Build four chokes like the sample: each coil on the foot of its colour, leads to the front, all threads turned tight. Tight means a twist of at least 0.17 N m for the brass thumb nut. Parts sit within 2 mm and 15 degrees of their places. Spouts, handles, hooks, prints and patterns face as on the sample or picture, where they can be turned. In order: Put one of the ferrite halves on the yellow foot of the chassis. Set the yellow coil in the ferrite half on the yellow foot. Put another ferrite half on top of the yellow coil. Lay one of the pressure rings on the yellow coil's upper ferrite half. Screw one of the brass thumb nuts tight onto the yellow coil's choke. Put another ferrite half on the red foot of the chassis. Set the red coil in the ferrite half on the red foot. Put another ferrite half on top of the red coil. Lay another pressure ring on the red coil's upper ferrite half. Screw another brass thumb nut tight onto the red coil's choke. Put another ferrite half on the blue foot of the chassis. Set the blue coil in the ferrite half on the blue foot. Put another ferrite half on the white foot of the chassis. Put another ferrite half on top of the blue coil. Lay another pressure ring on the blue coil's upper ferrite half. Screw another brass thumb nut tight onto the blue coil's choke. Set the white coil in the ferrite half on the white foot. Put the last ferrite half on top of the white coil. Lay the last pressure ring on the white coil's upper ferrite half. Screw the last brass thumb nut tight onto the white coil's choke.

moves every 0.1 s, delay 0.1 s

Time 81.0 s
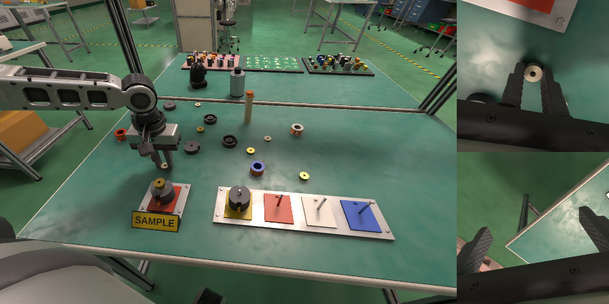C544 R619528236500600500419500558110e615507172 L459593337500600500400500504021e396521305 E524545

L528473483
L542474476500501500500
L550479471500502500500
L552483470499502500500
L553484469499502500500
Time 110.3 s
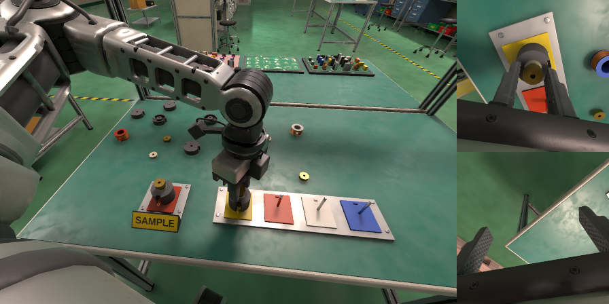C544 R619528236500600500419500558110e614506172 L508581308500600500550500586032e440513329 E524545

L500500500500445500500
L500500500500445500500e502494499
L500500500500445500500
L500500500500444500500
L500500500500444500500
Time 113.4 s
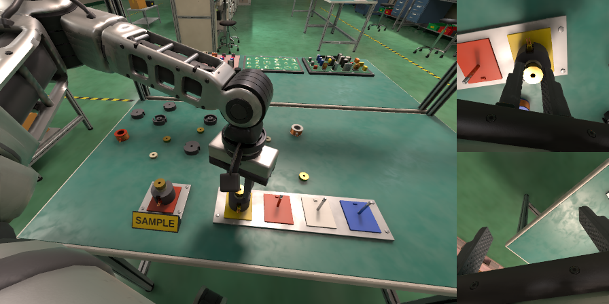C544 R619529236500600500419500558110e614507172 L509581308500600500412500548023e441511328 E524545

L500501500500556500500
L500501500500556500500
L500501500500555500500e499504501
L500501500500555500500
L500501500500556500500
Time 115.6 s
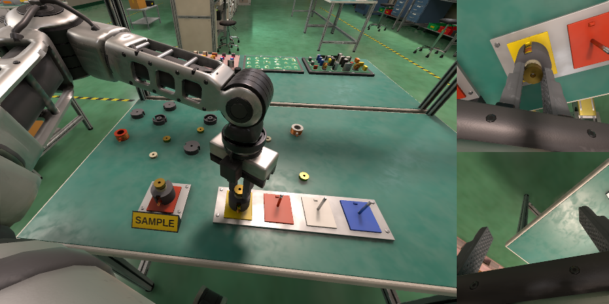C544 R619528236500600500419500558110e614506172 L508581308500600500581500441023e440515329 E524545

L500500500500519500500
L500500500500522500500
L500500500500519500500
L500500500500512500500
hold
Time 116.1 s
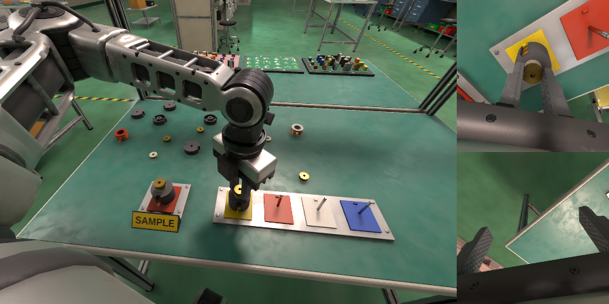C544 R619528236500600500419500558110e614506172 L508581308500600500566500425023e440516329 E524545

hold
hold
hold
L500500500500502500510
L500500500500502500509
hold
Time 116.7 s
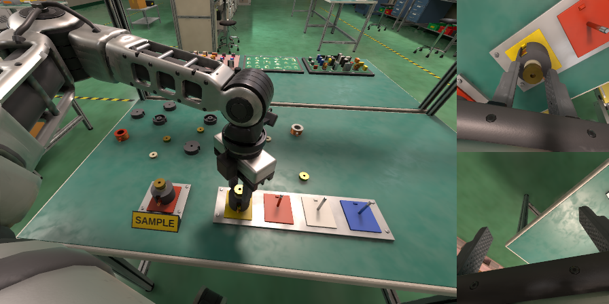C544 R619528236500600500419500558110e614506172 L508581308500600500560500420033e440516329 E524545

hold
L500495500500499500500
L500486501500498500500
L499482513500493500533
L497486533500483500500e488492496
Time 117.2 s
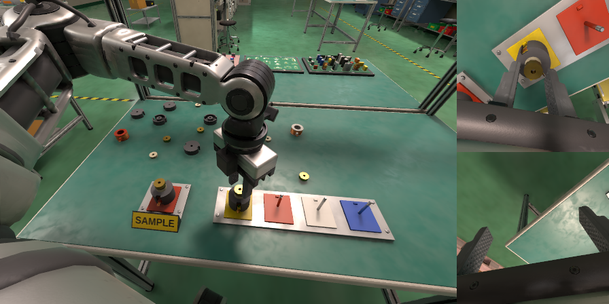C544 R619528236500600500419500558110e614506172 L508577308500600500562500421032e440515329 E524545

L495494550500473500500
L494502558500464500500
L494507560500459500500
L494509560501458500500e501504501
L494511560501459500500e505504502
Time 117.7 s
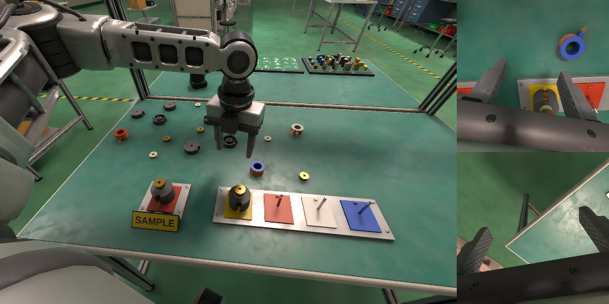C544 R619528236500600500419500558110e614506172 L506576336500600499595500470065e434515328 E524545

L495513561501461500500e512507504
L495517552500468500500e513510504
L497519534501479500500
L499515517501490500500
L501507506501497500500
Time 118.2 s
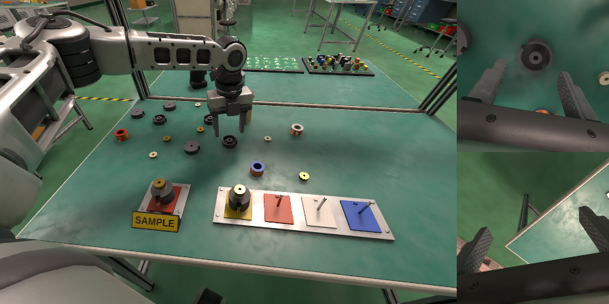C544 R619528236500600500419500558110e614507172 L503585362500600500597500526065e439519329 E524545

L501502501
hold
L500500500
L500506500500496500500
L501516499500490500500
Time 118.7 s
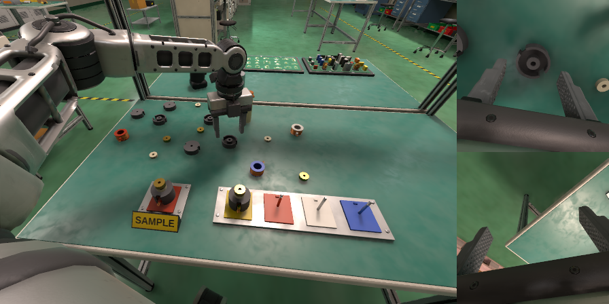C544 R619528236500600500419500558110e614506172 L504586363500600500596500527065e440520329 E524545

L501521499500489500500
L500518500
L500512500
L500506500
L500502500500500500480
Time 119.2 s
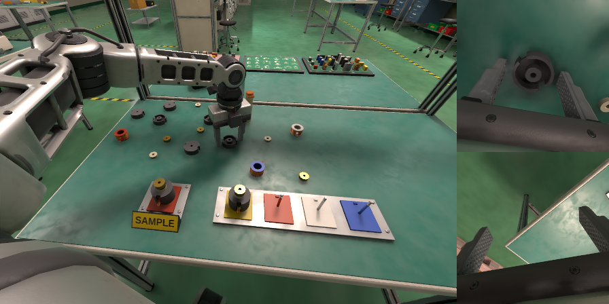C544 R619528236500600500419500558110e614506172 L504594362500600500592500538065e441524330 E524545

hold
hold
hold
L500496500500500500497
L501488499500501500500
L505479491500506500500
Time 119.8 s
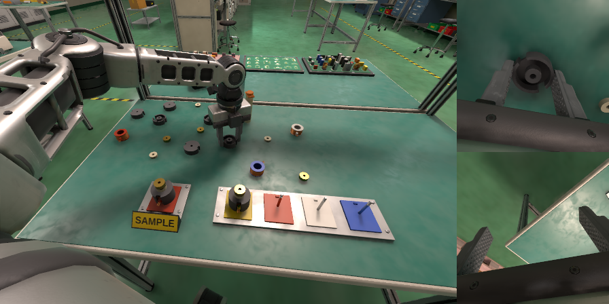C544 R619528236500600500419500558110e614506172 L504593362500600500592500538048e441524330 E524545

L511475476500513500500e500483499
L518476463500521500500e502483499
L522480455500528501500
L523484451500533501500
L524486450499536500500
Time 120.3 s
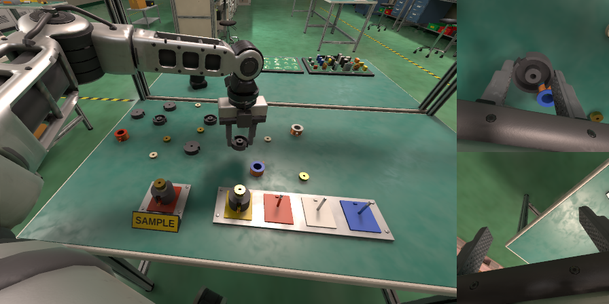C544 R619529236500600500419500558110e614507172 L512582345500600501600500503048e442517329 E524545

L524486450499537500500
L525486449499536500500e523490500
L524487449500534500500e527489499
L524489450500531500500e531492498
L521496456499525500500e529497498
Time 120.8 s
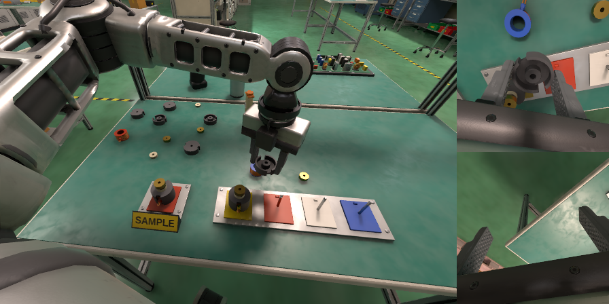C544 R619528236500600500419500558110e614507172 L525575318500600501580501440048e452513329 E524545

L516505467499517500500e524500498
L509510481499509499500e514504499
L504510493e506506500
L501507499
L500503500500500500500
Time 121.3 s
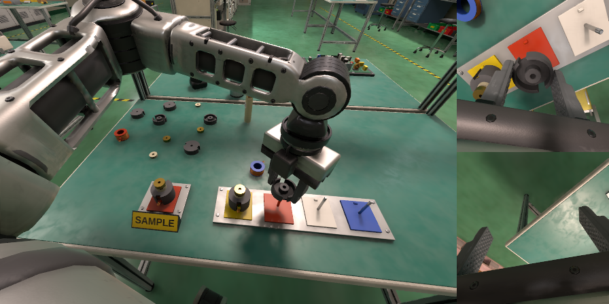C544 R619528236500600500419500558110e614506172 L531577305500600500565500424048e463513329 E524545

hold
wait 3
L500501500
L500503500
L500505500
L500505500
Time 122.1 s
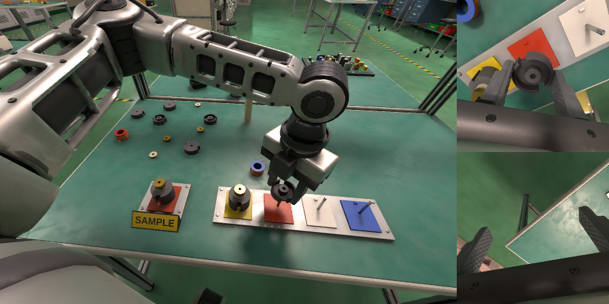C544 R619528236500600500419500558110e614506172 L531578305500600500565500424048e463514329 E524545

L500505500
L500506500
L500506500
L500505500
L500505500
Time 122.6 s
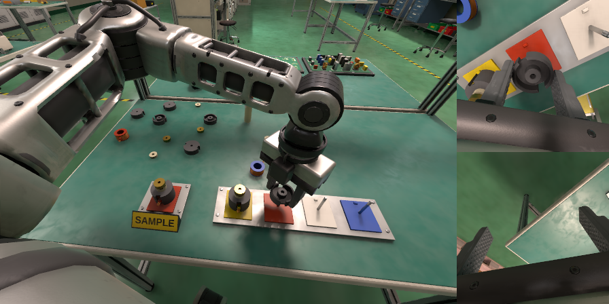C544 R619528236500600500419500558110e614506172 L531582305500600500565500424048e463515329 E524545

L500506500
L500506500
L500505500
L500505500
L500506500
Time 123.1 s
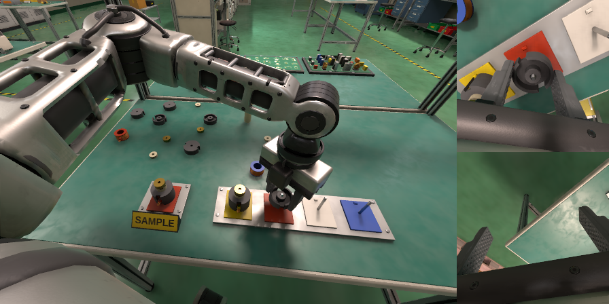C544 R619528236500600500419500558110e614506172 L531585305500600500565500424048e463517329 E524545

L500506500
L500505500
L500505500
L500505500
L500505500
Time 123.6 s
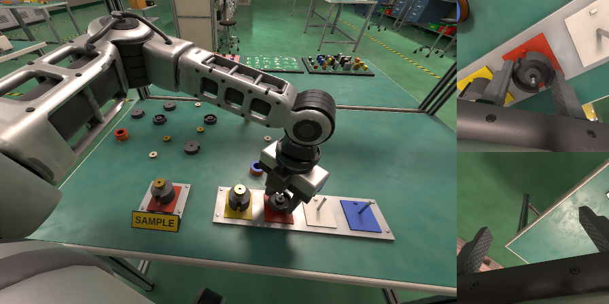C544 R619528236500600500419500558110e614506172 L531587305500600500565500424048e464519329 E524545

L500505500
L500506500
L500506500
L500504500
hold
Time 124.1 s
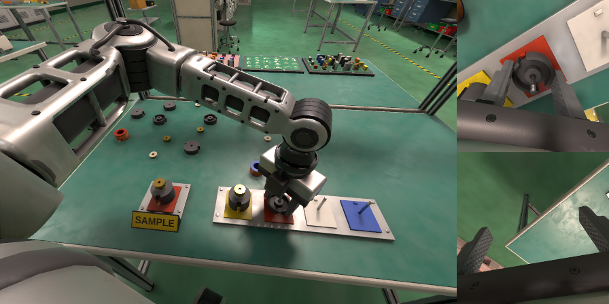C544 R619528236500600500419500558110e614506172 L531591305500600500565500424048e464521330 E524545

hold
L500501500500500500512
hold
hold
hold
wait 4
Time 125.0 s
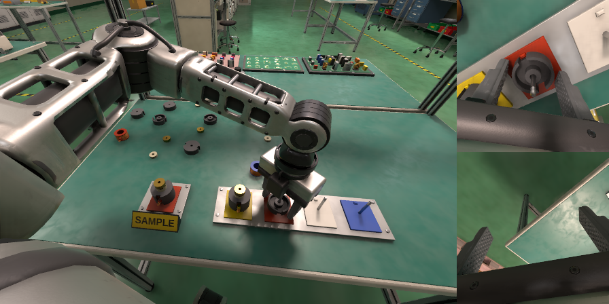C544 R619528236500600500419500558110e614506172 L531591305500600500565500424060e464521330 E524545

L500497500
L500488500
L500477500
L498466501500499500500e496479498
L492463505500497500495
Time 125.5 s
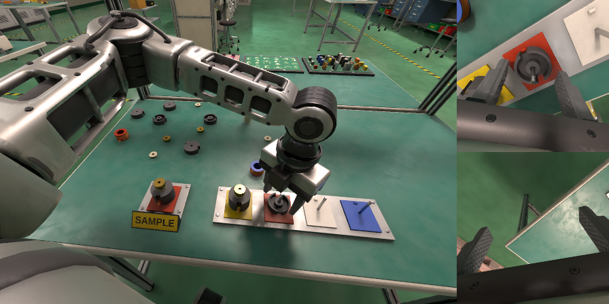C544 R619528236500600500419500558110e614506172 L531585305500600500565500424060e464519329 E524545

L477472513500494500500
L461484521500491500500
L452494527500488500500
L448500529500486500500e442500493
L447503529500484501500
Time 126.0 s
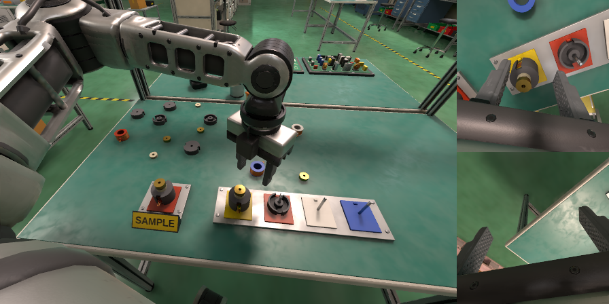C544 R619528236500600500419500558110e614507172 L513574315501600500576500435055e445513329 E524545

L447503529500482501500
L447504530500481501500
L447504530500481500500
L447503529500480500500
L447503529500479501500e460507474
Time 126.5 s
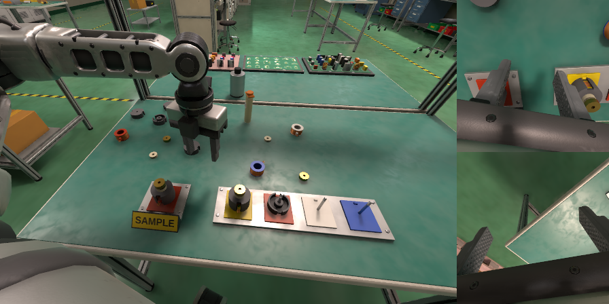C544 R619528236500600500419500558110e614507172 L484576332501600500594499465055e415517320 E524545

L447504530500479501500e467507475
L447503530500479501500e472507476
L447503529500480500500e476508477
L448503530501480500500e481507480
L447504530501481501500e485506483
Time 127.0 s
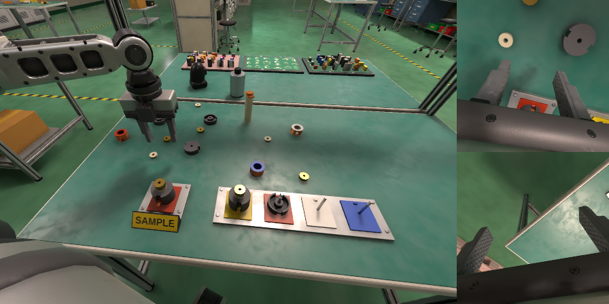C544 R619529236500600500419500558110e614507172 L456578348501600500600499503055e398521307 E524545

L447503530500482501500e489504487
L447503529500483500500
L448504529500484500500
L449507529500486501500
L455510526501489501500
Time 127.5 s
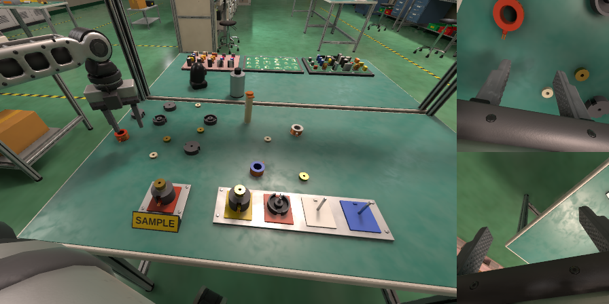C544 R619529236500600500419500558110e614507172 L427580364501600499594500535055e392524301 E524545

L469514518501493501500
L484514510501496500500
L495508505
hold
hold
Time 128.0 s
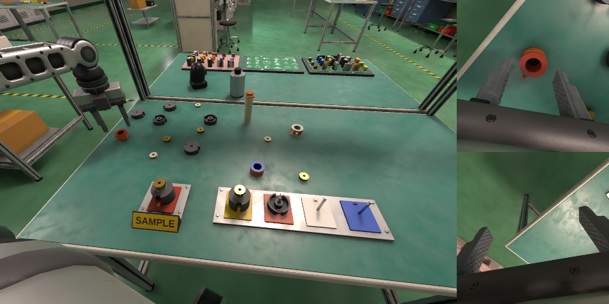C544 R619529236500600500419500558110e614507172 L415586371500600500590500544055e393525302 E524545

L500500500
L500500500
L500502500
L501509499
L501516499
L501515499
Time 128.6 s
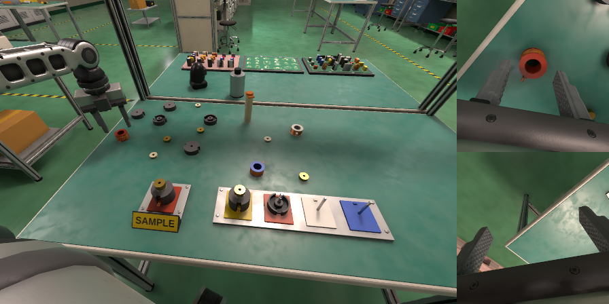C544 R619529236500600500419500558110e614507172 L415587371500600501590500544055e393525302 E524545

L500511500
L500506500
L500502500500500500480
L500500500
L500500500
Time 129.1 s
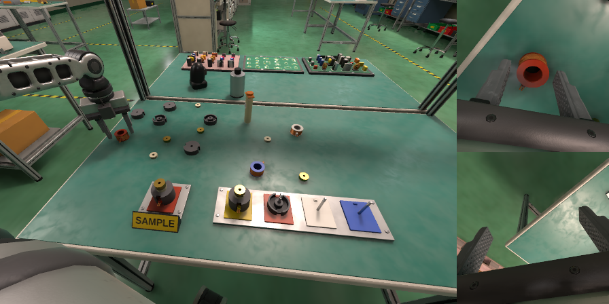C544 R619529236500600500419500558110e614507172 L416592370500600500590500544055e394526302 E524545

hold
hold
hold
L501497500
L502488499
L508480496
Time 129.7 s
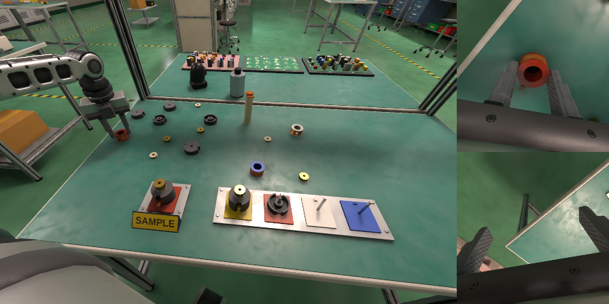C544 R619529236500600500419500558110e614507172 L416592370500600500590500544038e394526302 E524545

L526477486500501500500
L543479476499503500500
L552484471499504500500e501495499
L556490469500504500500e504495504
L558492468500504500500e508493509
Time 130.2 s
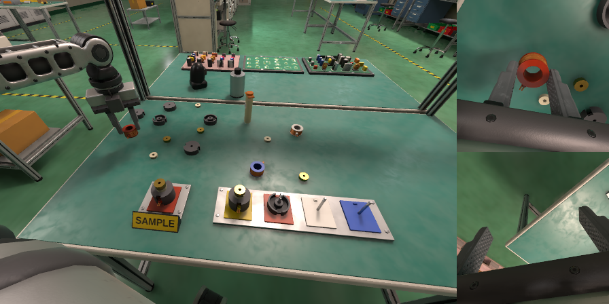C544 R619529236500600500419500558110e614507172 L431582361500600500591500541038e392524301 E524545

L558492468499504500500
L557492468499504499500
L557493468499505499500
L558492468500505500500
L558492468500505500500
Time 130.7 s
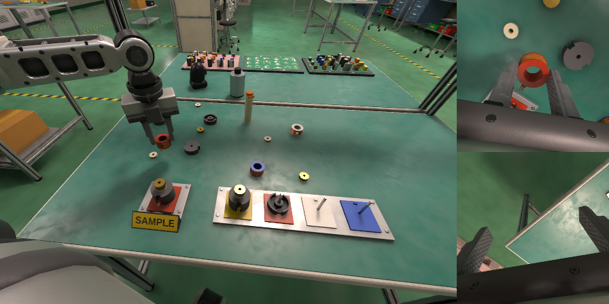C544 R619528236500600500419500558110e614507172 L462577344500600500594500534038e399520308 E524545

L557492468500505499500e536486526
L557492468499505499500
L557492469499505500500
L557493469500504500500
L557492469500504499500e558486517
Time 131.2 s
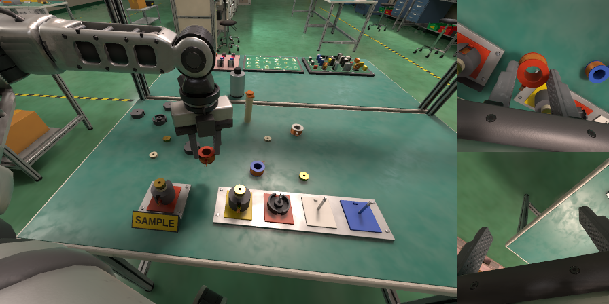C544 R619528236500600500419500558110e614507172 L493573327499600500597501525038e421514323 E524545

L557492468500504499500e560486512
L557494469500504500500e563491508
L554499470500503500500e560495503
L542508477500502499500e546501500
L528514485500502499500e531505499
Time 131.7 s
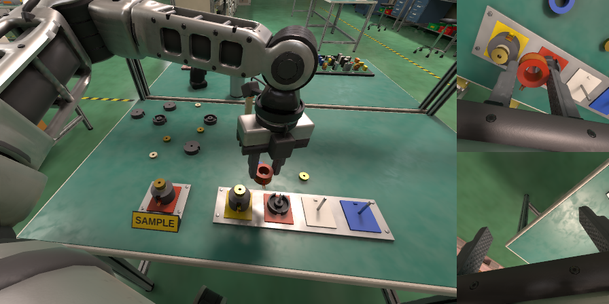C544 R619528236500600500419500558110e614507172 L523570310499600500598501518038e454509328 E524545

L513513493
L504508498
L500504501
hold
hold
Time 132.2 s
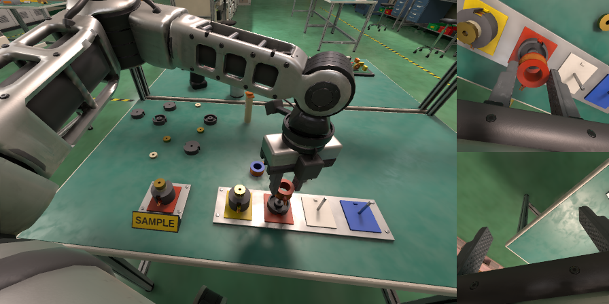C544 R619529236500600500419500558110e614507172 L531575305500600500599500516038e463511328 E524545

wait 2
L500501499
L500502499
L500504499
L500505500
L500506500
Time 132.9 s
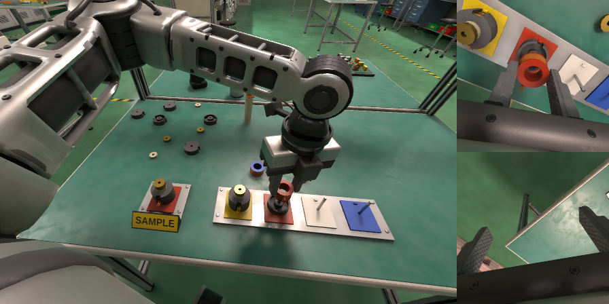C544 R619529236500600500419500558110e614507172 L531577305500600500599500516038e463511328 E524545

L500506500
L500505500
L500505500
L500505500
L500506500
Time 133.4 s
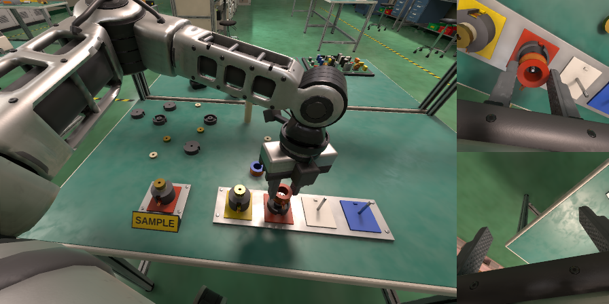C544 R619529236500600500419500558110e614507172 L531580305500600500599500516038e463513329 E524545

L500506500
L500505500
L500505500
L500505500
L500506500
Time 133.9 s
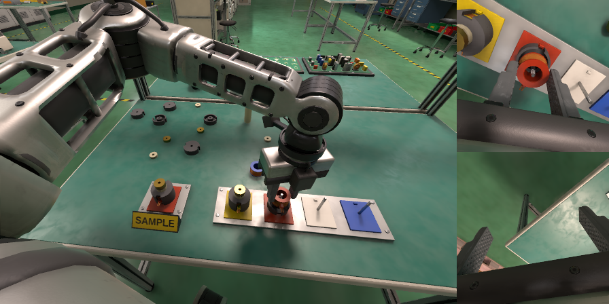C544 R619529236500600500419500558110e614507172 L531583305500600500599500516038e464515329 E524545

L500506499
L500505500
L500505500
L500505500
L500506500
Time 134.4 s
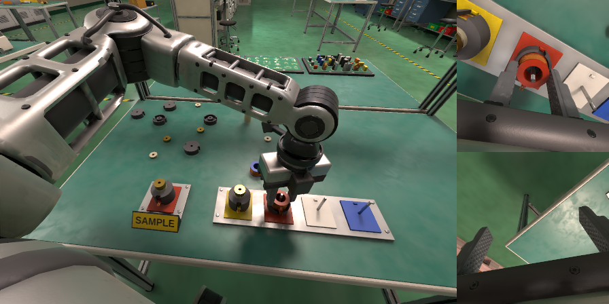C544 R619529236500600500419500558110e614507172 L531586305500600500599500516038e464517329 E524545

L500504500
L500502500
hold
hold
L500501500499500500512
hold
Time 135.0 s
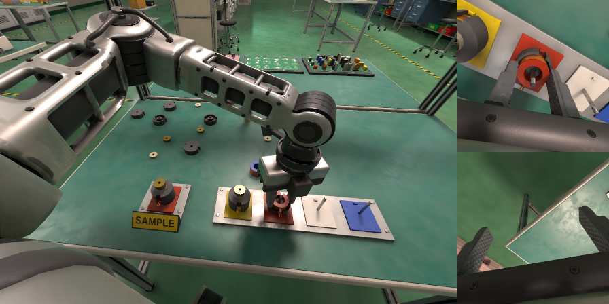C544 R619529236500600500419500558110e614507172 L531588305500600500599500516038e464518329 E524545

L500501500500500500500
hold
L500495500
L500484500
L497475502500499500500e495483498
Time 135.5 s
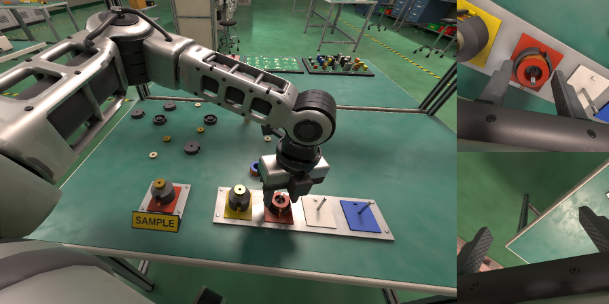C544 R619529236500600500419500558110e614507172 L531586305500600500599500516050e464517329 E524545

L492469507500496500500
L481473517500490500515
L467484530500482500500
L457496539500476500500
L452503542500471500500e447502495
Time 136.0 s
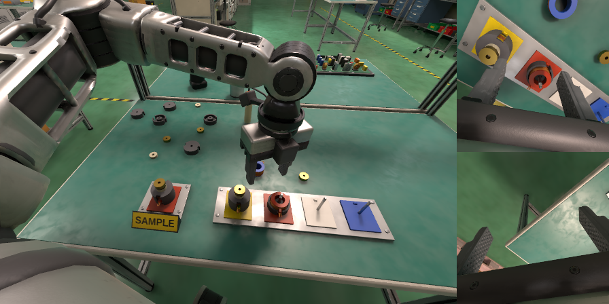C544 R619529236500600500419500558110e614507172 L520574315500600500593499536065e452511329 E524545

L452506542500469501500
L453506542500467501500
L453506542500467500500
L452506542500468500500
L452508542500470501500e469506487
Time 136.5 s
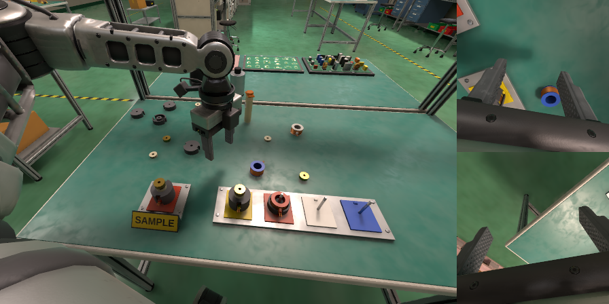C544 R619528236500600500419500558110e614507172 L495577338501600500557500582065e426514325 E524545

L454511541500473501500e475505488
L462514534500479500500
L475518522500486500500
L487516512501493501500
hold
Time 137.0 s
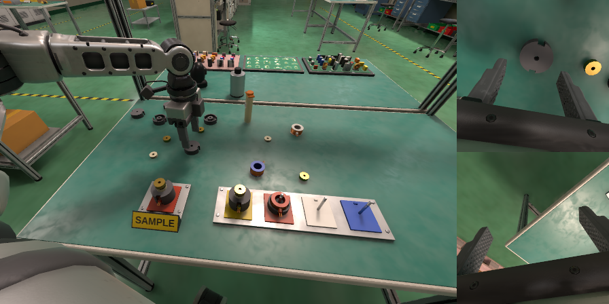C544 R619528236500600500419500558110e614507172 L475584355500600499521501598065e414518319 E524545

hold
hold
L500500500
L500501500
L500509500
L501518500
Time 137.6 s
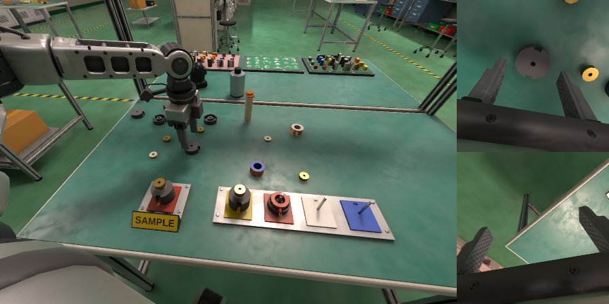C544 R619528236500600500419500558110e614507172 L475586356500600500521500598065e413519319 E524545

L501520500
L500515500
L500509500
L500504500500500499480
hold
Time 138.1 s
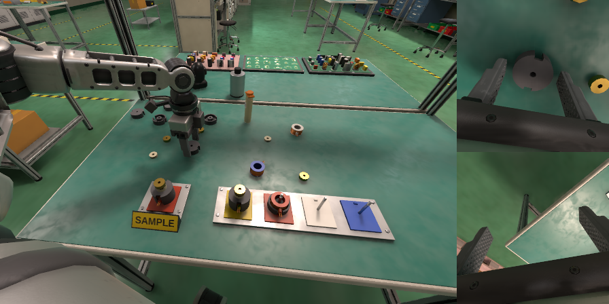C544 R619528236500600500419500558110e614507172 L475593356499600500521500598065e414522320 E524545

hold
hold
L500499500
L501492499500500500496
L503483498500502500500
L513475489500509500500e503489501
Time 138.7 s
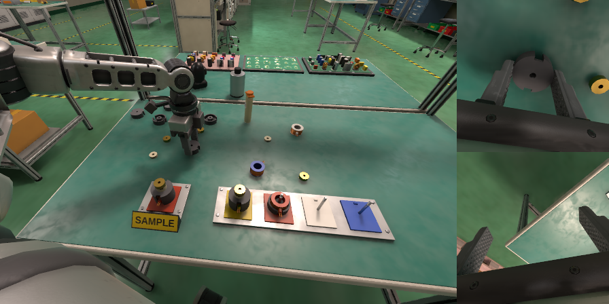C544 R619528236500600500419500558110e614507172 L475593355500600500521500598048e414522320 E524545

L525472478500516500500e509487504
L535475469500522500500e515488507
L540482464500527501500e522489510
L542486463500531500500e529490512
L542487463500533500500e533491512
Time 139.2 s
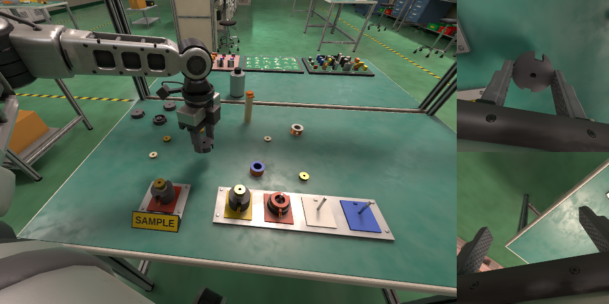C544 R619528236500600500419500558110e614507172 L489580343500600500551500586048e420516323 E524545

L542487462499534500500e535491511
L543487462499534500500e539491510
L543487462500533499500e542489507
L543488462500532499500
L542491463500529500500
